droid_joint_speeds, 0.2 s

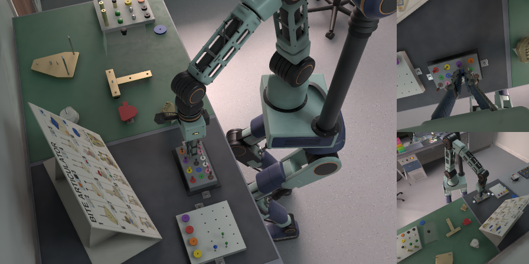R joints -38 10 0 114 0 56 20, 348 251 62, -1 0 -100, 30 -95 0, 9. Torso joints 239. Base. Camera 325 976 1138, 0 -60 -80, -100 1 -1

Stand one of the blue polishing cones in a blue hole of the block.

[0.00, 0.01, 0.00, 0.00, 0.00, -0.01, 0.00, 0.90, 0.000, 0.000, 0.000, 0.00]
